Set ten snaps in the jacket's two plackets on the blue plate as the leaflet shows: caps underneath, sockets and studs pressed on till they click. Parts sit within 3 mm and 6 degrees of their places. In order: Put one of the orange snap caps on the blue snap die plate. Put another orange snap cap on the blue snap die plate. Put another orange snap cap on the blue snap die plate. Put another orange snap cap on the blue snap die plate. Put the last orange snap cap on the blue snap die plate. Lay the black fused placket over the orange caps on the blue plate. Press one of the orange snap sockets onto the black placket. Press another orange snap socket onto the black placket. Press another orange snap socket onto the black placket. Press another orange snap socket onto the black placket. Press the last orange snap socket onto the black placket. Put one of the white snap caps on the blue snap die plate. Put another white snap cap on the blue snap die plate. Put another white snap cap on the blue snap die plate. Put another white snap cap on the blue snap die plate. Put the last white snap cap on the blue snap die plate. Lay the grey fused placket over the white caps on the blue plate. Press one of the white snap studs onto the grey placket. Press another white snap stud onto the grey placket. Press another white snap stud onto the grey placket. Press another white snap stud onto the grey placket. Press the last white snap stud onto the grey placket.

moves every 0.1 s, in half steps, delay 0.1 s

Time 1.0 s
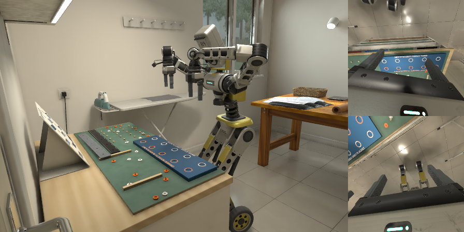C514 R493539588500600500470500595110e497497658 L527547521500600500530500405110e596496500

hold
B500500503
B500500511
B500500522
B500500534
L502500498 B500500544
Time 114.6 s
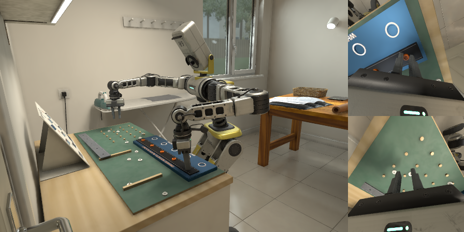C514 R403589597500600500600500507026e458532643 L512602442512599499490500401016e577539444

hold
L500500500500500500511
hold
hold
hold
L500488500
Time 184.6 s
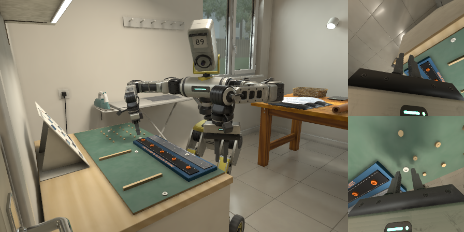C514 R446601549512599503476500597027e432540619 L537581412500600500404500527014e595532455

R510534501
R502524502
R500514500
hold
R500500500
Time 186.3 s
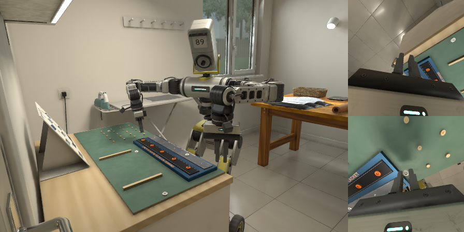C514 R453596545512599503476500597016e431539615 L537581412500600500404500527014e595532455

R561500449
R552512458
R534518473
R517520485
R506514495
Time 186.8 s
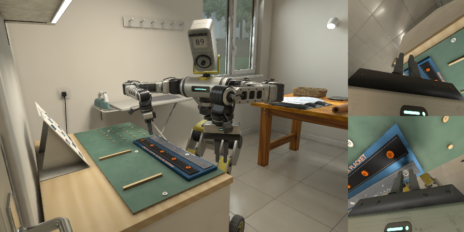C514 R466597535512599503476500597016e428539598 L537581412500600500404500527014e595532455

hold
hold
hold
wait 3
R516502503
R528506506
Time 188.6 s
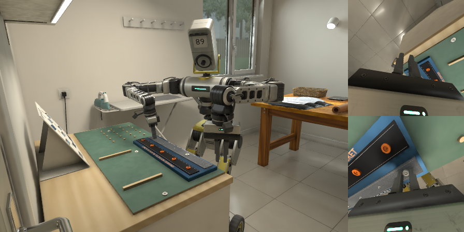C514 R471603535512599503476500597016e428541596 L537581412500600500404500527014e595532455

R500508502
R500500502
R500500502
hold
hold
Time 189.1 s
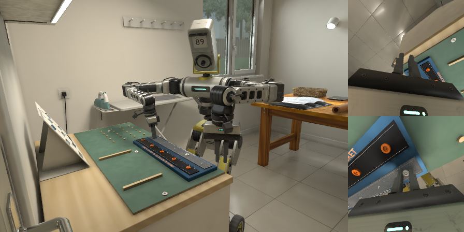C514 R471603535512599503476500597016e428541596 L537581412500600500404500527014e595532455

hold
R500498500500500500511
hold
R500496500
R500478500
R495458494
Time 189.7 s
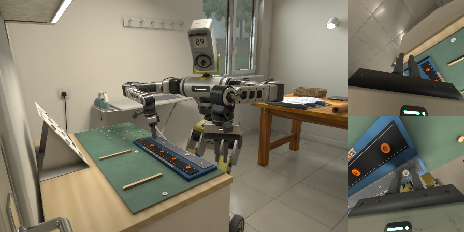C514 R471602535512599503476500597027e428541596 L537581412500600500404500527014e595532455

R479456464
R461466434
R449482415
R443494411
R443502411e512496433 Le500500500
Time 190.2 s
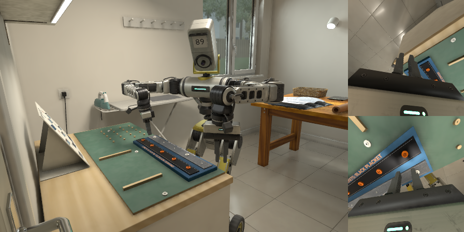C514 R463593523512599503476500597027e429538588 L537581412500600500404500527014e595532455

R445506411e514498433
R453518420e515506437
R461530436e516512449
R475536462
R487532483
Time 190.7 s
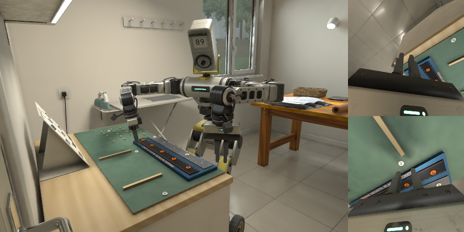C514 R450597502513599504476500597027e433539571 L537581412500600500404500527014e595532455

R495520494
R498508498
hold
hold
hold
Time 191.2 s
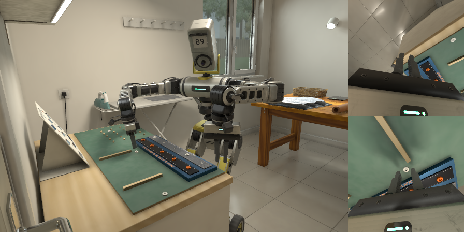C514 R449601499512599503476500597027e434541569 L537581412500600500404500527014e595532455

R506516501
R512532503
R512534503
R504526500
R500514500
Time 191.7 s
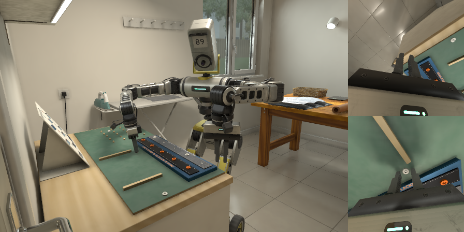C514 R451607500512599503476500597027e434543569 L537581412500600500404500527014e595532455

hold
hold
R500500500500500500473
hold
hold
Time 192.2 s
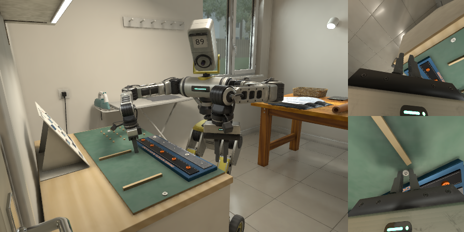C514 R451608500512599503476500597016e434544569 L537581412500600500404500527014e595532455

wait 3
R500478500
R504454498
R522438496
R545438494
R569454490
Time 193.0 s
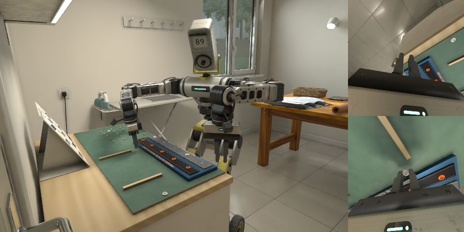C514 R452600499512599503476500597016e434541569 L537581412500600500404500527014e595532455

R586478485
R592494484
R592498484
R592500486e526492456
R592502486
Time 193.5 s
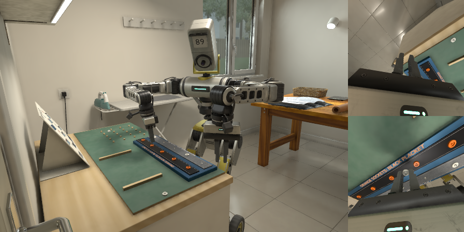C514 R474593496512599503476500597016e438538560 L537581412500600500404500527014e595532455

R581508487
R567516490
R543524494
R520524496
R506516499
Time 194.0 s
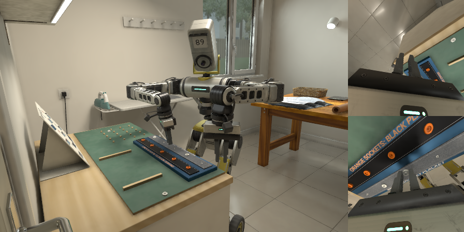C514 R494596493512599503476500597016e445539550 L537581412500600500404500527014e594532455

hold
R500500500
hold
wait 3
R516502505
R529506509
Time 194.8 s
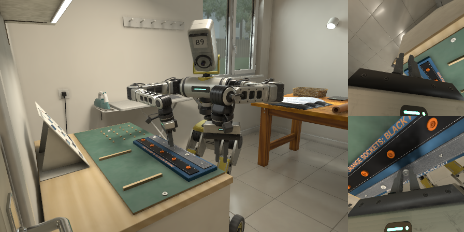C514 R495598493512599503476500597016e445540549 L537581412500600500404500527014e595532455

R524510506
R508512503
R500514500
R500514500
R500516500
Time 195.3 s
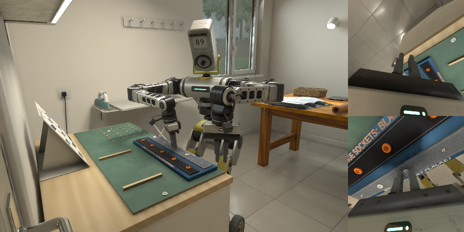C514 R499601494512599503476500597016e446541548 L537581412500600500404500527014e594532455

R500516500
R500516500
R500520502
hold
R500518502
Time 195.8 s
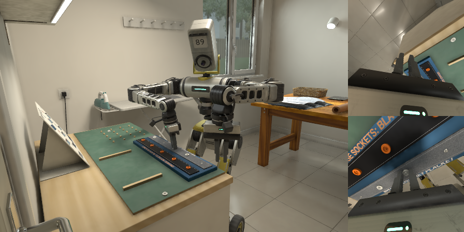C514 R499603494512599502476501597016e446542548 L537581412500600500404500527014e594532455

R500510502
R500502502
R500500502
hold
hold
hold
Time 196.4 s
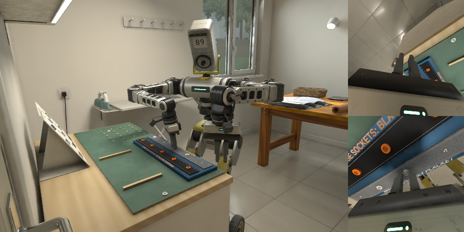C514 R499602494512599503476500597016e446542548 L537581412500600500404500527014e595532455

R500500500500500500510
hold
hold
hold
R500496500
R498476500500504500500
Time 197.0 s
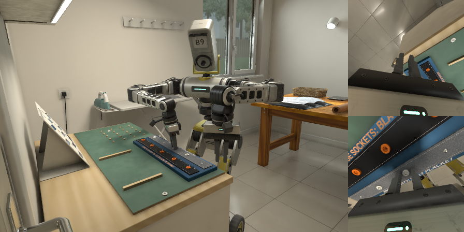C514 R499603494512599503476500597026e446542548 L537581412500600500404500527014e595532455

R494458503500508500500
R472456524500514500500
R450464546500522500500
R433480560500526500500
R428494564500526500500
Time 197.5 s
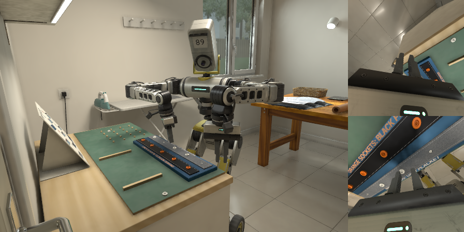C514 R493594499512599501486500599026e441538555 L537581412500600500404500527014e595532455

R426500566500524500500
R426500566502524500500
R426500566502524500500
R426502566502524500500e480496597
R426502566500526500500e487492599
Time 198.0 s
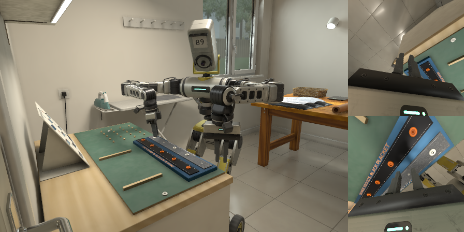C514 R473593517512599498510500600026e430538580 L537581412500600500404500527014e595532455

R426500566500526500500
R426500566502524500500
R426498564502524500500
R428500566500524500500
R426502566500524500500
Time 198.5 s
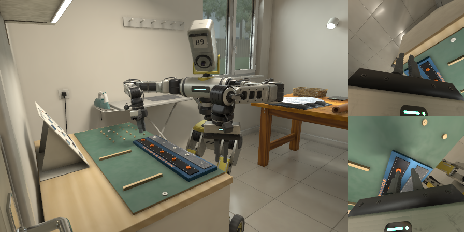C514 R453593534512599496533500595026e429537606 L537581412500600500404500527014e595532455

R426502566502526500500
R426500566502526502500
R426500566500524502500
R426500566500524500500
R426500564502524500500
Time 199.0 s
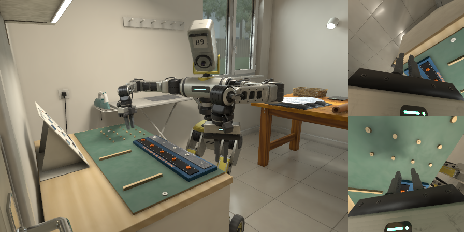C514 R433593552510599493554500584026e435539628 L537581412500600500404500527014e595532455

R426500564502526500500
R426500566500526500500
R426500566500524500500
R426500566500524502500
R426500566500524502500
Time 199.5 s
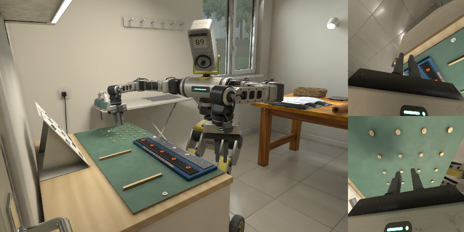C514 R413593570509599491572500570026e441539638 L537581412500600500404500527014e595532455

R426502566502526500500
R428506564502526500500
R437518555500524502500
R448532546500524502500
R467536529500520500500
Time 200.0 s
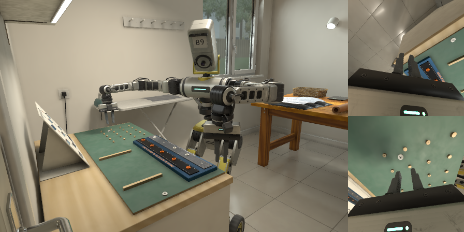C514 R394595586506599489586500551026e443539641 L537581412500600500404500527014e595532455

R485532513500514500500
R496518504502508502500
R498506502
hold
R500500500
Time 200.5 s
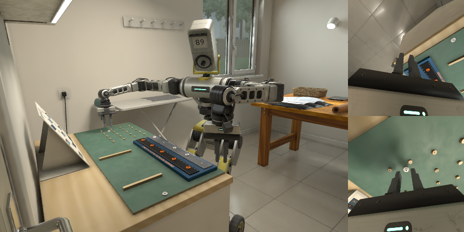C514 R389601591505599489591500541026e443539641 L537581412500600500404500527014e595532455

hold
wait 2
R503516494
R505532488
R505534490
R502526496
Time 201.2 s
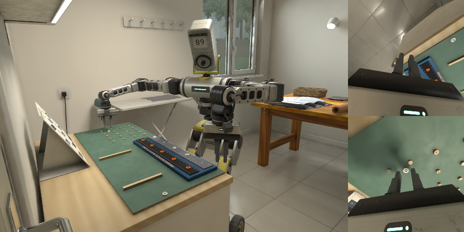C514 R389604589505599489591500541026e442539640 L537581412500600500404500527014e595532455

R502514500
hold
hold
R498500500500500500474
hold
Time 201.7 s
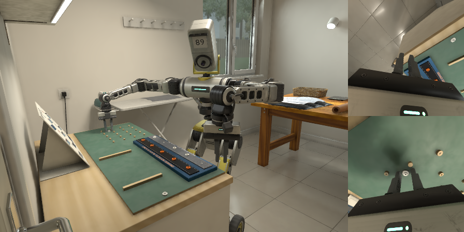C514 R390608589505599489591500541026e442539640 L537581412500600500404500527014e594532455

R500500500
hold
hold
hold
R500476500
R502452496
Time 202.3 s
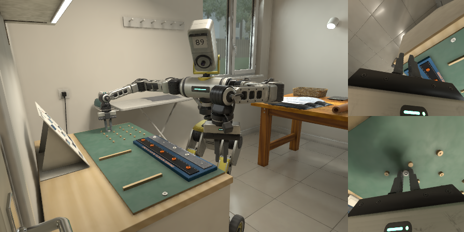C514 R390608589505599489591500541016e442539640 L537581412500600500404500527014e595532455

R518436479
R535434461
R551454442
R564480429500500498500
R571496424
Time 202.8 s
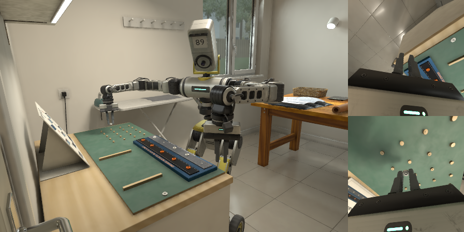C514 R398593579504599489591501541016e443538641 L537581412500600500404500527014e594532455

R575498424
R577500426
R576500428
R576500430
R578500432
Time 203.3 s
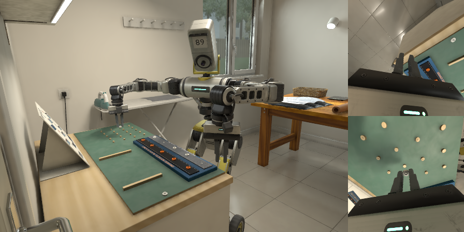C514 R419593560505599489591500541016e439539635 L537581412500600500404500527014e594532455

R582500433
R584500435e474500450
R584500437e475498442
R584500439e477502438
R585500441e478504428
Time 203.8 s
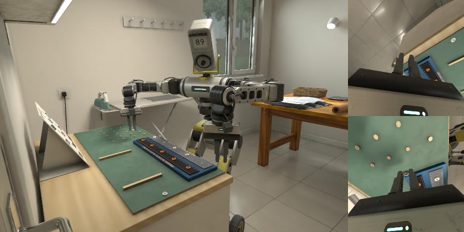C514 R441593542505599489591500541016e433540622 L537581412500600500404500527014e594532455

R587500441e481502420
R589500443
R589500445
R591500450
R590502452
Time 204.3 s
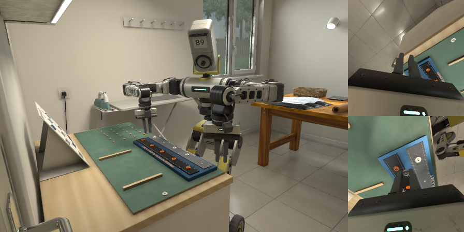C514 R465593527505599489591500541016e428541599 L537581412500600500404500527014e594532455

R582510457
R567518466
R542524480
R521526490
R506518497
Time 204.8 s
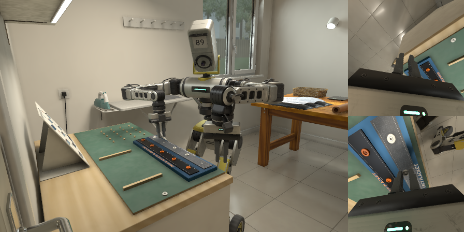C514 R482597518505599489591500541016e431544578 L537581412500600500404500527014e594532455

hold
hold
hold
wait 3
R507502487e503492484
R512504475e509496471
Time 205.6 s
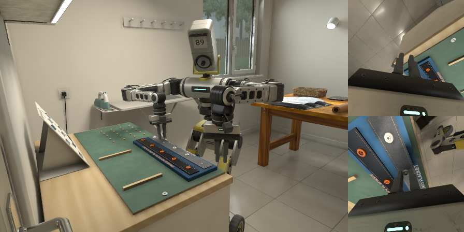C514 R483599518505599489591500541016e431545577 L537581412500600500404500527014e594532455

R510508481
R504512494
R500516500
R500514500
R500514500
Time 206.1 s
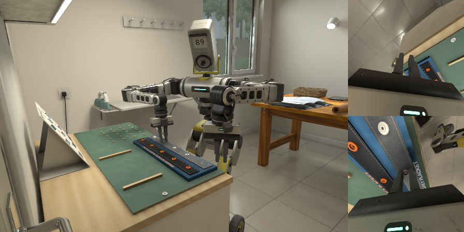C514 R484602515505599489591500541016e432546573 L537581412500600500404500527014e594532455

R500516500
R500516500
R500518500
R500518500
hold
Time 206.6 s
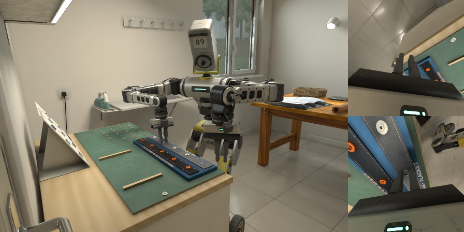C514 R485603514505599488591500541016e432547573 L537581412500600500404500527014e594532455

R500508502
R500500502
hold
R500500502
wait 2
R500500500500500500510 L484490499496502502513
